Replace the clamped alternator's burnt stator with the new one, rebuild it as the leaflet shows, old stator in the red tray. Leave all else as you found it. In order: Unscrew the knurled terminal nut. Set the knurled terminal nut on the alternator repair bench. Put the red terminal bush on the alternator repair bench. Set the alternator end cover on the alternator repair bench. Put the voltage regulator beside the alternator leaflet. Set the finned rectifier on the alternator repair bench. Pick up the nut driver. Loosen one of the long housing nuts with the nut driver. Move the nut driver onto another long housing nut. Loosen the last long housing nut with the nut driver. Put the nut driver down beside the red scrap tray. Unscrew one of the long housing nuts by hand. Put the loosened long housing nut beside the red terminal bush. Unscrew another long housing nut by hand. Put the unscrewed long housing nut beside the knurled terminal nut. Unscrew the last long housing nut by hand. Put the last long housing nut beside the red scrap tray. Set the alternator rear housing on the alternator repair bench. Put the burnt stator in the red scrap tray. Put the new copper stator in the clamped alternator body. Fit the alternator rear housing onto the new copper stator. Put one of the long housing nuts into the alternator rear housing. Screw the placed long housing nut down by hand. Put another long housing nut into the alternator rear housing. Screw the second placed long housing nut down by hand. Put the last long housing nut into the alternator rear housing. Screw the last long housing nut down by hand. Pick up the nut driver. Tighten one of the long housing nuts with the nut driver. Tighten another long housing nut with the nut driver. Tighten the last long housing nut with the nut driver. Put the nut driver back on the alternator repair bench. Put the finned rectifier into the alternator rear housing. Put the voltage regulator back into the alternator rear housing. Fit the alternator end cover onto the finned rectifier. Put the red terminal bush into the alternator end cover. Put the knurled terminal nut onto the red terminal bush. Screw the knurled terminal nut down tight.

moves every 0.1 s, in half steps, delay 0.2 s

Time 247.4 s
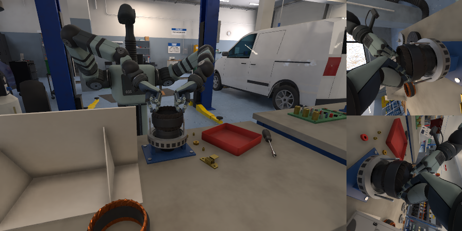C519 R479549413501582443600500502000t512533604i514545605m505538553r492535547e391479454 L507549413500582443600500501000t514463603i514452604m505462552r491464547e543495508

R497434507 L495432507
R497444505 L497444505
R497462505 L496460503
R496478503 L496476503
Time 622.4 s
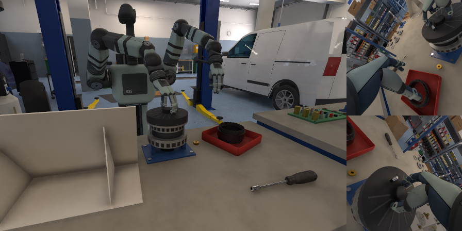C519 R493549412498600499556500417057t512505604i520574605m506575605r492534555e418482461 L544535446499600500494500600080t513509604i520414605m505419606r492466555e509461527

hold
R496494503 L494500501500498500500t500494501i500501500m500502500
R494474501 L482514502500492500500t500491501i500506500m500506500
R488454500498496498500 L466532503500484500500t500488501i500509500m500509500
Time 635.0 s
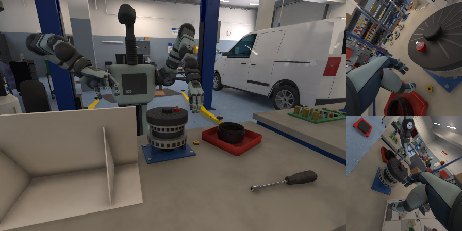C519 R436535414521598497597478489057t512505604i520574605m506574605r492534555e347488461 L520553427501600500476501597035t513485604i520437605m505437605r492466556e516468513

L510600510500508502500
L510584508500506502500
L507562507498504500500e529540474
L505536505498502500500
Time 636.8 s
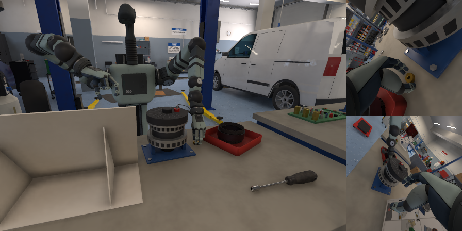C519 R436535414521598497597478489057t512505604i520574605m506574605r492534555e347488461 L525591429499600500484500599035t513485604i520437605m505437605r492466556e530487498

L500500502
Lt500499500i500501500m500501500
Lt500495500i500504500m500505500
hold
Li500505500m500505500
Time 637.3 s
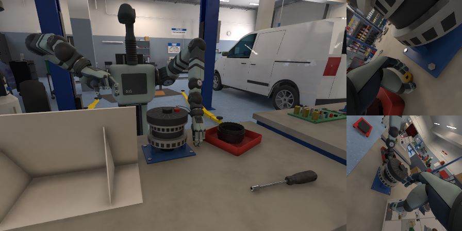C519 R436535414521598497597478489057t512505604i520574605m506574605r492534555e347488461 L525592429499600500484500599034t513484604i520438605m505438605r492466556e530488497

Lt500497500i500504500m500505500
Li500504500
Lt500497500i500505500m500505500
Lt500497500m500505500
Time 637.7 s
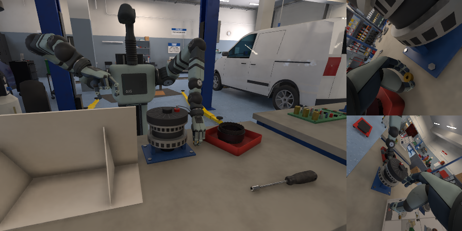C519 R436535414521598497597478489057t512505604i520574605m506574605r492534555e347488461 L525592429499600500484500599023t513480604i520443605m505444605r492466556e530488497

Lt499501500i500505500m500499500
Li500505500
Lt500498500i500501500m500501500
Lt501492499i499501499m500505499r500500498
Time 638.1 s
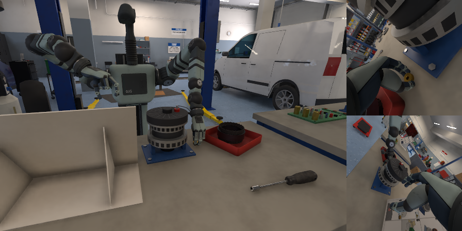C519 R436535414521598497597478489057t512505604i520574605m506574605r492534555e347488461 L525592429499600500484500599021t513480604i520448606m505446605r492466556e530488497

Lt501487497i499503498m500507498
Lm500505498r500500497
Li499505499
Lt501490498r500500498
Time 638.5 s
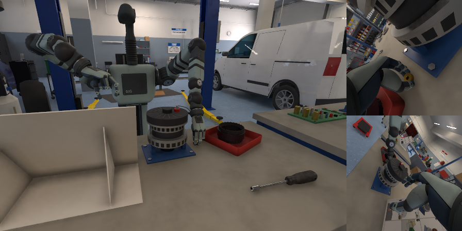C519 R436535414521598497597478489057t512505604i520574605m506574605r492534555e347488461 L525592429499600500484500599019t513479604i520448605m505447605r492466555e530488497

Lm500505499r500500498
hold
Lr500500498
L500496502
L500480502r500500498
L500458500500498500500
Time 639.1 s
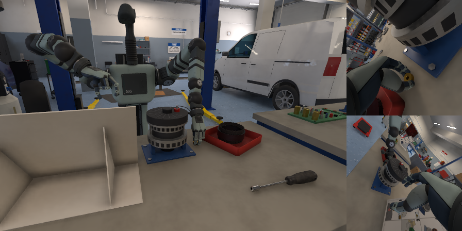C519 R436535414521598497597478489057t512505604i520574605m506574605r492534555e347488461 L525592429499600500484500599018t513478604i520448605m506447605r492466551e530488497

L496430499500488500500m499506498r500499498
L489412498500478500500
L487402497500470500500
L489400494500466500500
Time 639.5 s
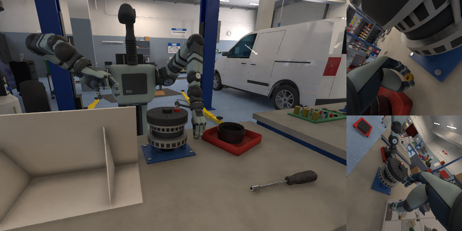C519 R436535414521598497597479489057t512505604i520574605m506574605r492534555e347488461 L525584429499600500480500598018t513478604i520448605m505447606r492466549e528482501

L489400494502466500500r500499499
L486400493502466500500
L482404491500464500500
L477408488500464500500
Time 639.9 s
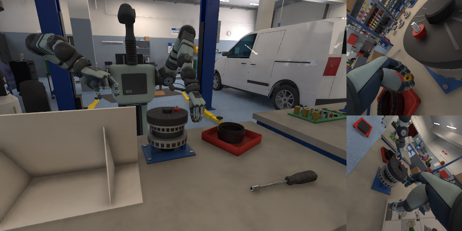C519 R436535414521598497597478489057t512505604i520574605m506574605r492534555e347488461 L522561427499600500456499590018t513478604i520448605m505447606r492465548e517471507

L468418482502466500500
L458430476502466500500
L445450469500466500500
L438466466500470500500
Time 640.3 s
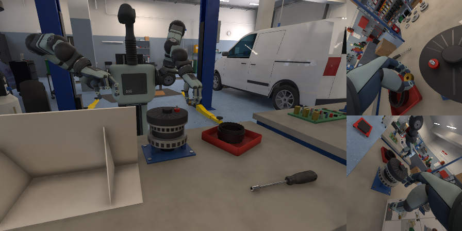C519 R436535414521598497597478489057t512505604i520574605m506574605r492534555e347487461 L516543424499600500434499575018t513478604i520448605m505447606r492464547e503466508

L445480470500478500500
L461488481500484500500
L482494493
hold
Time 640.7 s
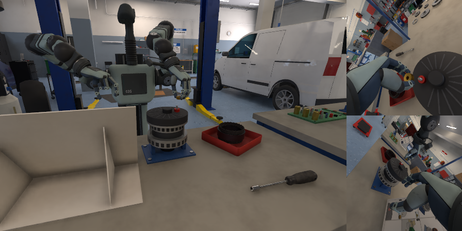C519 R436535414521598497597478489057t512505604i520574605m506574605r492534555e347487461 L504536417499600500420499561018t513478604i520448605m505447606r492464547e489467501

hold
hold
hold
hold
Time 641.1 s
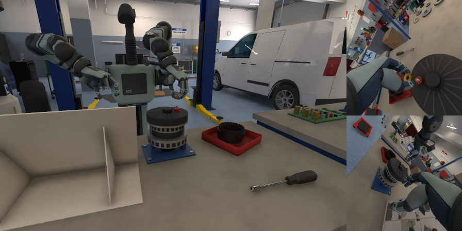C519 R436535414521598497597478489057t512505604i520574605m506574605r492534555e347487461 L503536416499600500419499559018t513478604i520448605m505447606r492464547e486469500

hold
hold
L502514502498500498500
L502530502495498497500
L500536500
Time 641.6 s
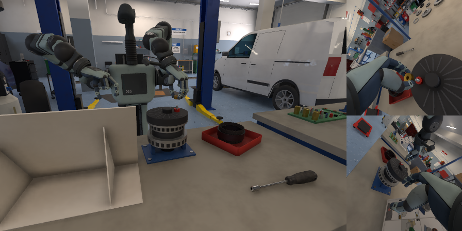C519 R436535414521598497597478489057t512505604i520574605m506574605r492534555e347487461 L503536416499600500419499559018t513478604i520448605m505447606r492464547e486469500

L498530502498500498500
L500524502
L501520504
L500512502
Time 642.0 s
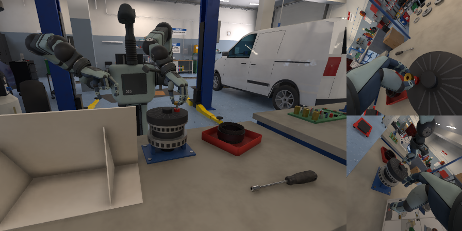C519 R436535414521598497597478489057t512505604i520574605m506574605r492534555e347487461 L503542416501600498419502558018t513478604i520448605m505447606r492464547e486470498

Lt500490497m500505497r500499500
hold
hold
L502500502500516498500
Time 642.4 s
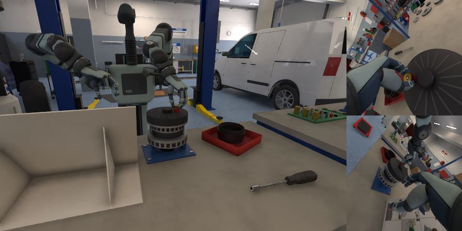C519 R436535414521598497597478489057t512505604i520574605m506574605r492534555e347487461 L503545416501600498419502558018t513478604i520448605m505447605r492464547e487470497

L502500502500532498500
L503500504498540500500
L503500504498540500500
L500498502498540500500
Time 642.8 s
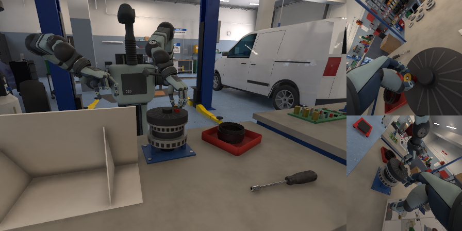C519 R436535414522598497597478489057t512505604i520574605m506574605r492534555e347488461 L503545416501600498428503570018t513479604i520449605m505447605r492463547e489469499

L500498502500540500500
L500500502500540500500
L500500502498538500500
L502498502498538500500
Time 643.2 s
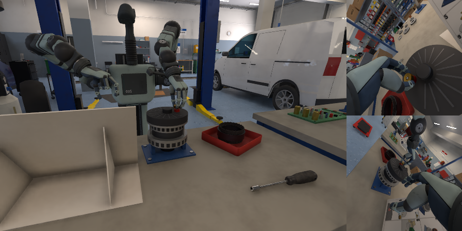C519 R436535414521598497597478489057t512505604i520574605m506574605r492534555e347488461 L503545416500600497448503586018t513479604i520449605m505447605r492463547e497467503

L502498502500540500500t499490498m500504499
L502498502500540500500
L503498504498540500500
L501500504498540500500
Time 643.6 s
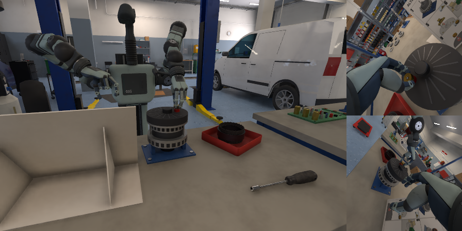C519 R436535414521598497597478489057t512505604i520574605m506574605r492534555e347488461 L502545416499600497479503598018t513479604i520449605m505447605r492463547e505467506

L502500502498536500500t499492499i500503499m500503499
L502500502500522500500t500498500i500501500m500501500
L502500502500508500500t500501500i500499500m500499500
hold
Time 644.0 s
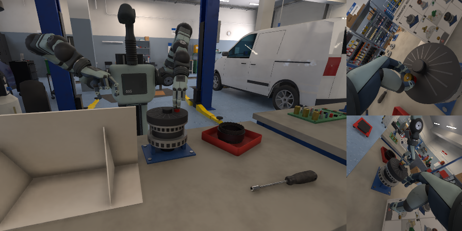C519 R436535414521598497597478489057t512505604i520574605m506574605r492534555e347488461 L502545416498600496503504600018t513479604i520449605m505447605r492463547e512469508

Lt499501500i500499500m500499500
Li500499500m500499500
Lt499503500i500497500m500497500
Lt499506500i500492500m500492500r500501502
Li500491500m500492500r500502505
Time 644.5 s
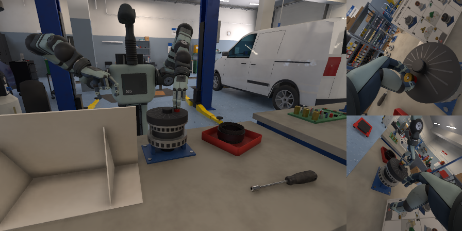C519 R436535414521598497597478489057t512505604i520574605m506574605r492534555e347488461 L503545416498600496507504600023t513482605i520447606m505446605r492463547e513469508

Lt500503500r500502506
Lt500499500r500501505
Lr500501503
Lr500500502
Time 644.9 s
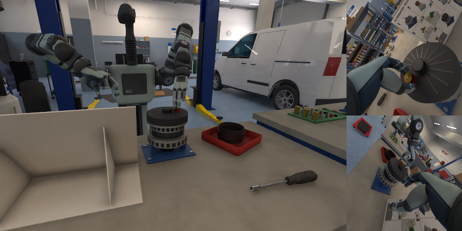C519 R436535414521598497597478489057t512505604i520574605m506574605r492534555e347488461 L503546416498600497506504600036t512487605i520438606m505438605r492465552e513469508

L501498504500494500500
L501498504502486500500m501499500r500500501e493500495
L499496504502476500500
L498498502504470499500
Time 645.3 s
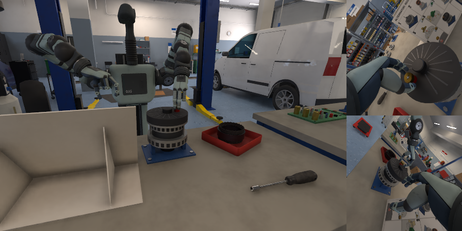C519 R436535414521598497597478489057t512505604i520574605m506574605r492534555e347488461 L503545416498600497504503600035t513485605i520437606m505437605r492466555e513469508

L498498502504468501500
L500496502504470501500
L503496504502476500500
L503498504502484500500
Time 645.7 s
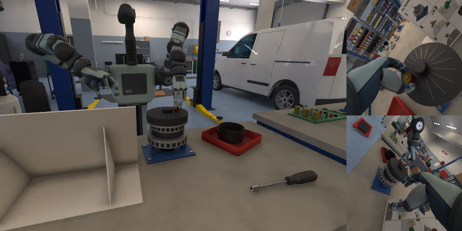C519 R436535414521598497597478489057t512505604i520574605m506574605r492534555e347488461 L502545416498600499482500598035t513485605i520437606m506436605r492466555e508468507

L501500504500492500500
hold
hold
hold
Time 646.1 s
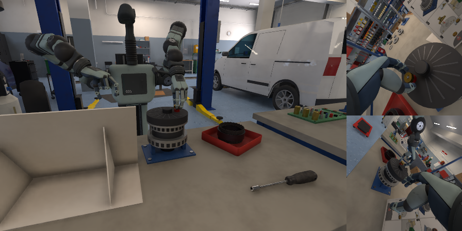C519 R436535414521598497597478489057t512505604i520574605m506574605r492534555e347488461 L502545416499600500473500596035t513485605i520437606m506436605r492466555e505467506

L496498519
L488498533
L472496522
L463498497
L479500466m500508499
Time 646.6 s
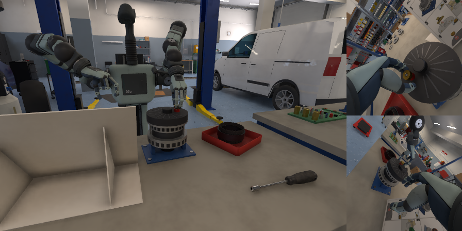C519 R436535414521598498597478489057t512505604i520574605m506574605r492534555e347488461 L502545418499600500473500596036t513485605i520437606m506436605r492466555e505466508

L509500445m500509499
L535500460m500503500
L545502493m500499500
L550500514
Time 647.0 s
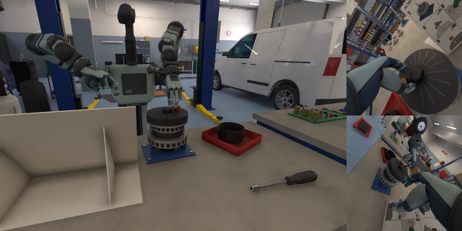C519 R436535414522598497597478489057t512505604i520574605m506574605r492534555e347488462 L498545413499600500473500596035t513485605i520437606m505438605r492466555e502468503

L550498524
L536500548t491495500
L507500562t489491499
L472500544500500500500t497496499
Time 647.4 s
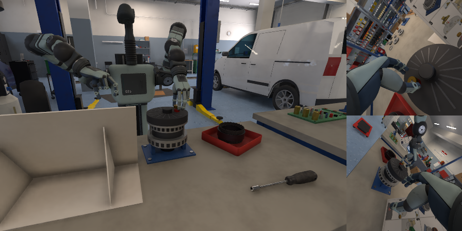C519 R435535414522598497597478489057t512505604i520574605m506574605r492534555e347487462 L506545413499600500473499596042t520492605i520437606m506437605r492466555e506469504

L451498510t499499500
L441498490t502501500
L439500480
L468500464i501508499
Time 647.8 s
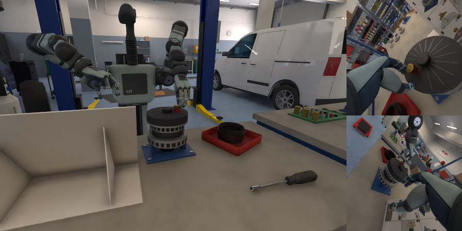C519 R437535414521598497597479489057t512505604i520574605m506574605r492534555e347488461 L506545421499600500471500596035t511483604i519434606m505437605r492466555e505466510

L508498447i500502500m501507499
L535500462m500502500
L547502492i500499500
L549500512
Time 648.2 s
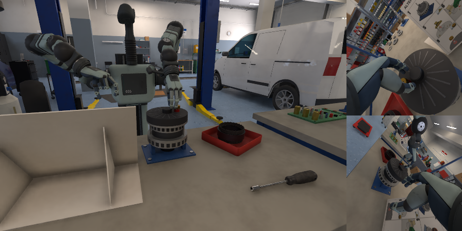C519 R435535414522598497597478489057t512505604i520574605m506574605r492534555e347488462 L498545413499600500472500596034t513484604i520438605m506436605r492466555e501468503

L550498524t494498500
L534500548t491496500
L509500563t489491500
L472500544t496496500
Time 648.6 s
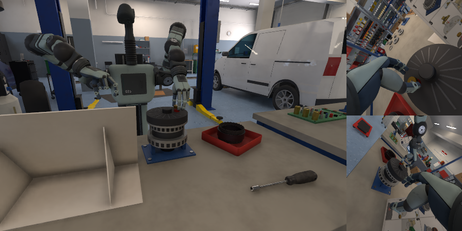C519 R435535414522598497597478489057t512505604i520574605m506574605r492534555e347487462 L505545413499600500473499596042t521492605i520437605m505437606r492466555e506469504

L451496510t499499500
L441498490
L439500480i501506500
L468500462i501509500m501503499
